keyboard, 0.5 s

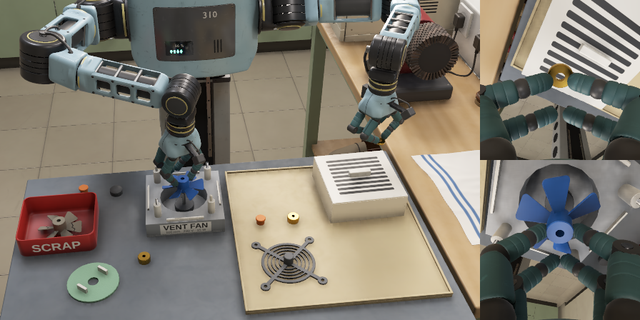R -133 883 1106, -9 99 13, -83 -1 -56, 21, tips 19 -19 130, 19 19 131, -19 8 127, -19 -8 127. L 306 842 1178, 0 100 0, -80 0 -60, 11, tips 19 14 109, 19 -14 109, -19 -10 106, -19 11 107. Base. Camera 977, 0 61 79, 100 0 0

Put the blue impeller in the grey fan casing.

R> f38 s1 x14 L> x11
